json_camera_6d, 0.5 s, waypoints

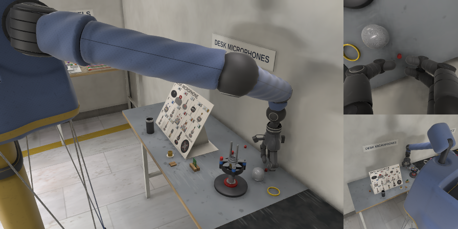R 439 228 1219, 5 89 46, 7 -46 88, 20, tips 0 -22 159, 15 20 160, -15 20 160. Base. Camera 797, -3 -89 -45
{"arm": {"position": [0.439, 0.228, 1.219], "rotation": [-0.996, 0.014, 0.090, 0.073, -0.464, 0.883], "gripper": 0.020, "thumb": [0.000, -0.022, 0.159], "index": [0.015, 0.020, 0.160], "middle": [-0.015, 0.020, 0.160]}, "base": [0.000, 0.000, 0.000]}

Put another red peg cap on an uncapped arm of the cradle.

{"arm": {"position": [0.438, 0.260, 1.232], "rotation": [-0.996, 0.016, 0.089, 0.071, -0.465, 0.883], "gripper": 0.020, "thumb": [0.000, -0.023, 0.159], "index": [0.015, 0.020, 0.160], "middle": [-0.015, 0.020, 0.160]}, "base": [0.000, 0.000, 0.000]}
